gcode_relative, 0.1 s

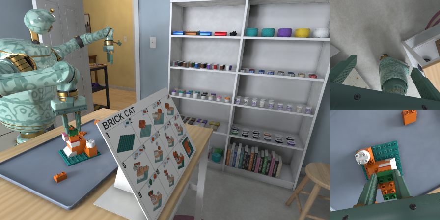R 372 -525 122, 0 -1 -100, -87 -49 0, 30. L 479 352 274, -1 0 -100, 23 -97 -1, 110. Base. Camera 568 -1284 462, 20 92 -34, 98 -20 2

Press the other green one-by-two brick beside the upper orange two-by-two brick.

T1 G91 G1 X-0.3 Y-0.1 Z-2.0 A0.0 B0.0 C0.0 S0.5
